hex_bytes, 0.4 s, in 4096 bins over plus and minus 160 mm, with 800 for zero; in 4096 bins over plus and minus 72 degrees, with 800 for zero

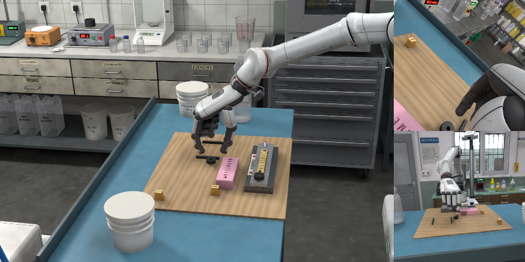R 21 735 1442, -4 100 0, -100 -4 -2, 25, tips 21 34 177, 21 100 178, 9 62 105, -14 57 94, -30 55 84. Base. Camera 795, -2 43 90, 100 4 0

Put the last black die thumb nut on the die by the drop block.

7D78168548038067D3D03800800800800800800800800800800800800800800800800800800
